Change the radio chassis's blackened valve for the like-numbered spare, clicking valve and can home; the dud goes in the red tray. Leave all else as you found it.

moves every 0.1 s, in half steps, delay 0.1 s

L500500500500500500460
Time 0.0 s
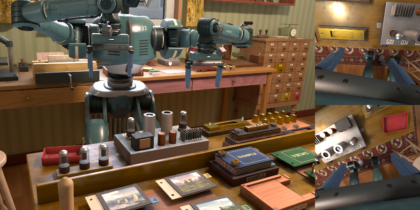C517 R465549486500600500404500472110e394505506 L546565526500600501404500471110e593521584

L492502494500498500460
L480504484500496500460
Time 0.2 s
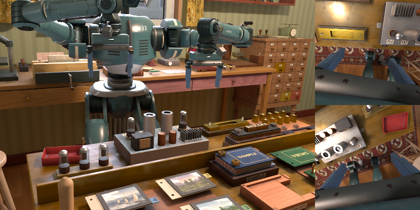C517 R465549486500600500404500472110e394505506 L546565526500600501404500471104e593521584

L463508470500494500460
L449512456500490500462
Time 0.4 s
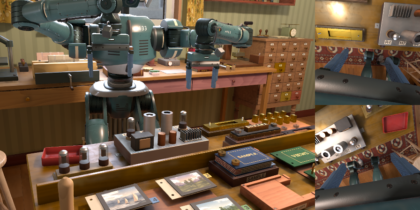C517 R465549486500600500404500472110e394505506 L543566524500600501405500470086e592521581

L436514445500488500500
L428516439499486502500
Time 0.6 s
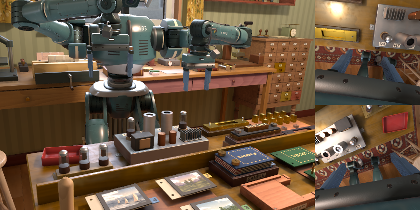C517 R465549486500600500404500472110e394505506 L537567519500600501406501466068e589521575

L426518439499488502500
L426522439497488500500e441502426
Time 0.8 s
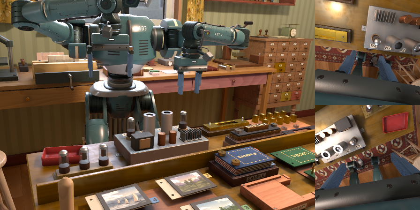C517 R465549486500600500404500472110e394505506 L530569513500600501408500461052e584521567

L429524442497490500500e441502434
L438528447499492502500e443508443
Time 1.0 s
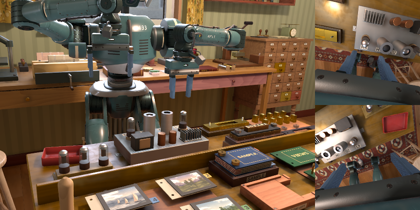C517 R466549486500600500404500472110e394505506 L522571506500600500409500458052e578521559

L453526459e456508462
L467518473e471504476
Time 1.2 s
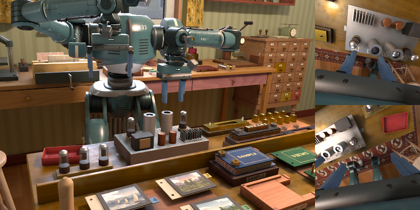C517 R465550486500600500404500472110e393505506 L516574501500600501411500455052e572522553

L481508485e484502487
Le494502495
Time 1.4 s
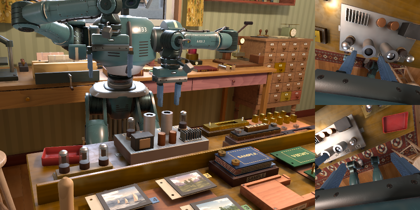C517 R465549486500600500404500472110e394506506 L513576499500600500411500455052e568523550

hold
hold
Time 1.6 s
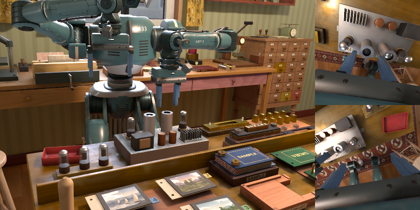C517 R465550486500600500404500472110e394505506 L512576498499600500411499455052e567523549

hold
hold
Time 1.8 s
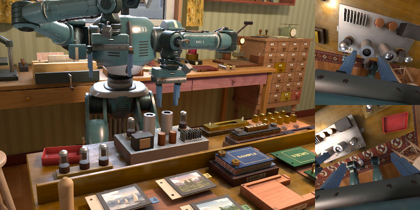C517 R465549486500600500404500472110e394506506 L512576498499600500411499455052e567523549

L503518500
L503538500
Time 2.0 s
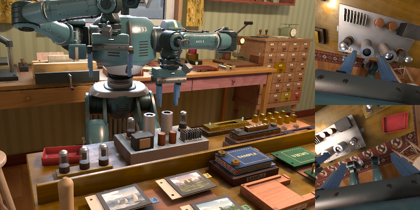C517 R465549486500600500404500472110e394506506 L512576498499600500411499455052e568523549

L503552500
L500554500
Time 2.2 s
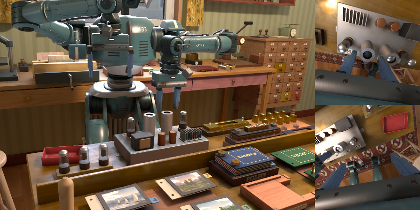C517 R465549486500600500404500472110e394506506 L513581498499600500410499455052e568525550

L500550500
L500540500
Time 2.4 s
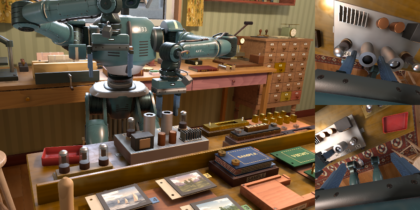C517 R465549486500600500404500472110e394506506 L513587498499600500410500455052e568528549

L500522500
hold
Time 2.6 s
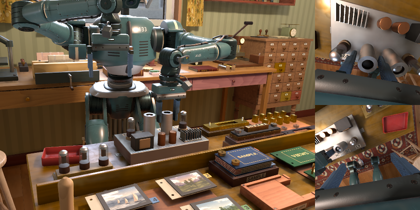C517 R465549486500600500404500472110e394506506 L513590498500600500410500455052e568530549

hold
L500500500500500500491
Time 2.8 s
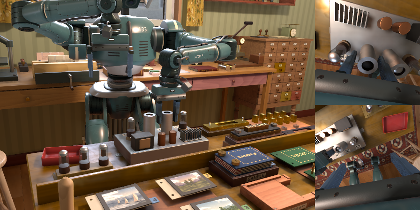C517 R465549486500600500404500472110e394506506 L513591498500600500410500455052e568531549

hold
hold
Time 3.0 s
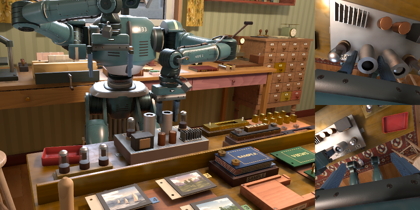C517 R465549486500600500404500472110e394506506 L513591498500600500410500455045e568531549

L500500500500500500491
hold
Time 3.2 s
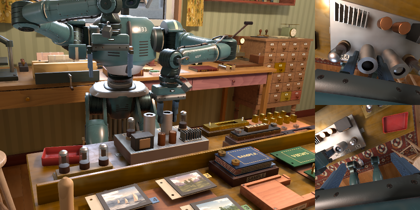C517 R465549486500600500404500472110e394506506 L513591498499600500410499455040e568531549

hold
hold
L502500501500500500491
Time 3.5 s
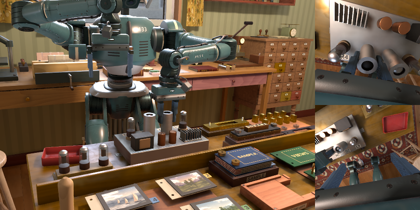C517 R465549486500600500404500472110e394506506 L513591498500600500410500455040e568531549

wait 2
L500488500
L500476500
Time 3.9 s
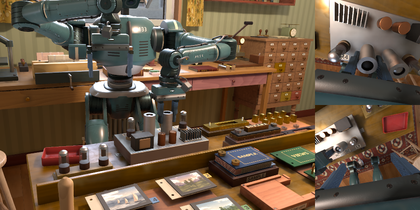C517 R465549486500600500404500472110e394506506 L513591498500600500410500455039e568531549

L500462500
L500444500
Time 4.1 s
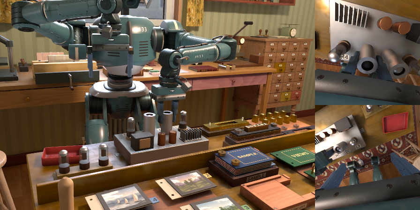C517 R465550486500600500404500472110e394506506 L513591498500600500410500456039e568530549

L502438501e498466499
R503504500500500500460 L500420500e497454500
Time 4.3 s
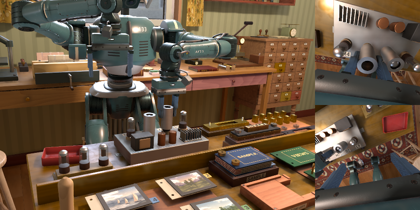C517 R465549487500600500404500472110e394506506 L513584498500600500410499455040e568528550

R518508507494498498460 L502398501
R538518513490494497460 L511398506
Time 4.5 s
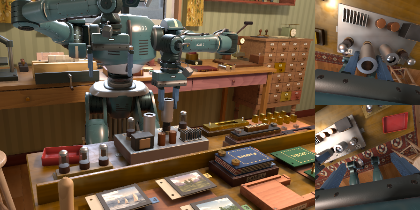C517 R466549486500600500404500472109e394505506 L513576498499600500411499455040e568523550

R567526519484490495460 L543418517
R589538526478488492460 L578452530
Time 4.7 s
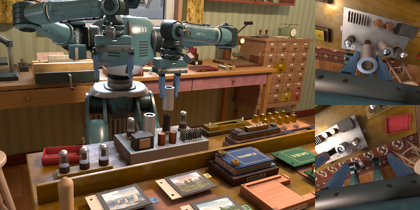C517 R469551488502600496404500470091e396506506 L514565499500600500410499455039e568518550

R601544531475486490460 L601482538
R600546532475486490466 L605496542501500498500e564502570
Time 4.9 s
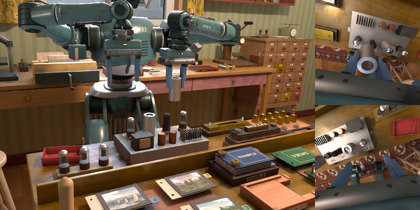C517 R478555490504599489406500466073e401507504 L521560501499600500411499455039e573516555

R598552531476486491500 L604500543e559502574
R596558531479488491500 L607500543e555506578
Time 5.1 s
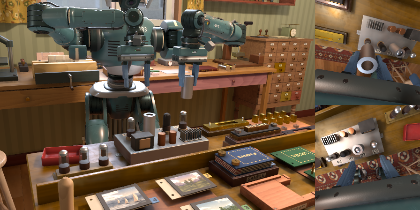C517 R489560494509598480408500461055e409507504 L532559506499600500411499455039e580517562

R585566528485492493500 L604502541e549512579
R572568522491496495500 L593500537e538510570
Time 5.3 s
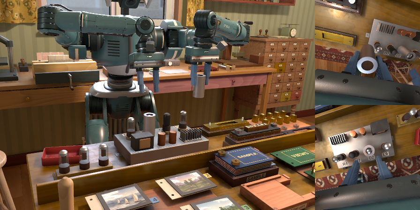C517 R499566497513596473410500457039e417509504 L543559510500600500410500455039e586518571

R551556516 L570500528e525506551
R533542514498498499500 L549500519
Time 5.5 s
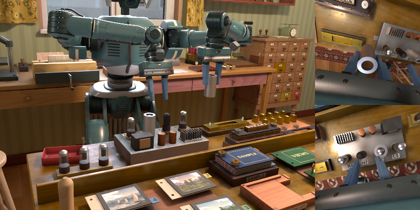C517 R507573499515594470410500456039e425512504 L553559514499600500410499455039e590519578

R513520506 L524500509
hold
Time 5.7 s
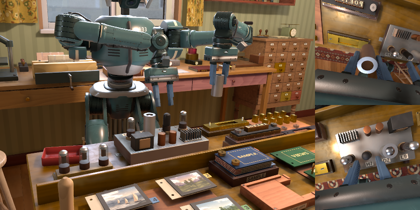C517 R511577501515594470411500455039e429515504 L558559517499600500410500456039e592519582

hold
hold
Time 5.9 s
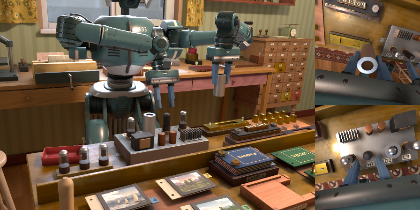C517 R511578501515594469411500455039e430515504 L560559517500600500410500455039e592519583

R501516498
R502532494
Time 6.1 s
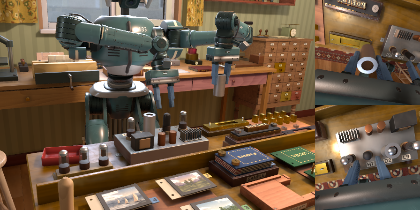C517 R511578501515594469411500455039e429515504 L559559517500600500410500455039e592519583

R504546488
R507548485
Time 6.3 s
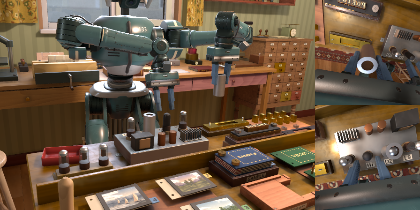C517 R511581501515594469411500455039e430517504 L559559517500600500411500455039e592519583

R507544485
R506534489
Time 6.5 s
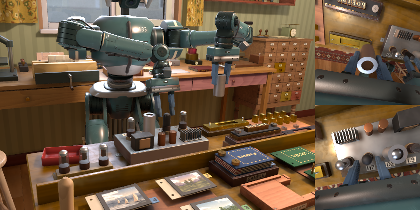C517 R512587499515594470411500455039e431520504 L559559517500600500410500455039e592519583

R502518494
hold
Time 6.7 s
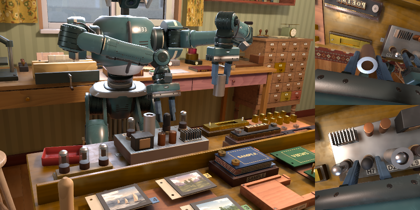C517 R513590498515594470411500455039e432522504 L559559517500600500410500455039e592519583

hold
R500500500500500500491
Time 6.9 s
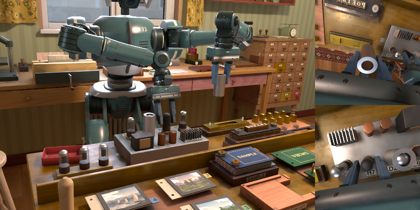C517 R513591498515594470411500455039e432522504 L559559517500600500410500455039e592519583

hold
R500500500500500500491
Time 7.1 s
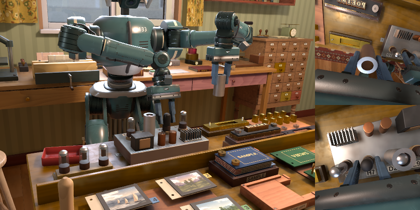C517 R513591498515594470411500455033e432522504 L559559517500600500410500455039e592519583

hold
R500500500500500500491
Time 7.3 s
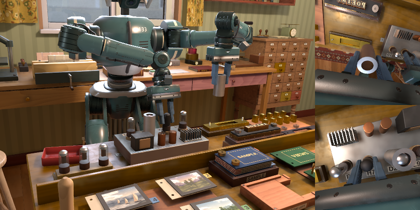C517 R513591498515594470411500455026e432522504 L559559517500600500410500455039e592519583

hold
hold
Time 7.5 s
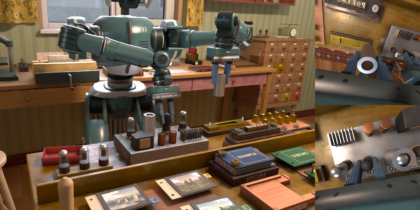C517 R513591498515594470411500455025e432522504 L559559517500600500410500455039e592519583

hold
R500488500
R500474500
R502452501
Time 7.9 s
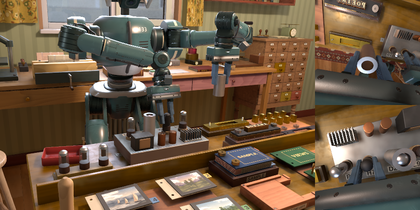C517 R513591498515594470411500455025e432522504 L559559517500600500410500455039e592519583

R500424500
R499396502
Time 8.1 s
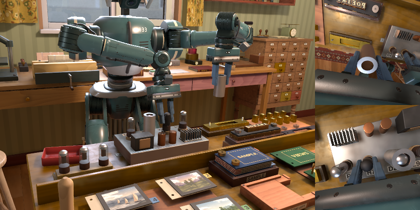C517 R513589497515594470411500455025e432521504 L560560517500600501411500455039e592519583

R490404497
R463420482
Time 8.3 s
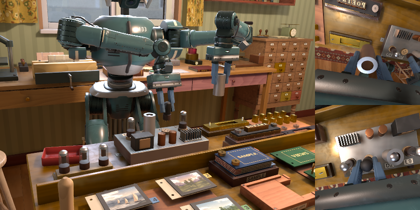C517 R512578498515594469411500455025e430516505 L559559517500600500410500455039e592519583

R433442468
R410470458
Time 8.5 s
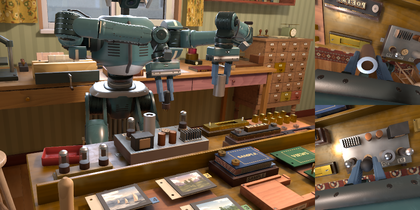C517 R510569496515594469411500455025e427511505 L560559517500600500410500455039e592519583

R403490452
R398502451e398500499
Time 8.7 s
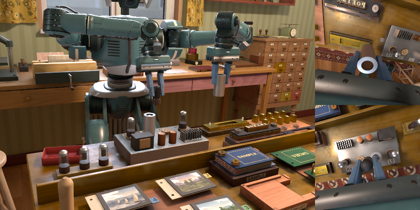C517 R500565492516594469411500455025e417510503 L559559517500600500410500455039e592519583

R398502451
R397500452
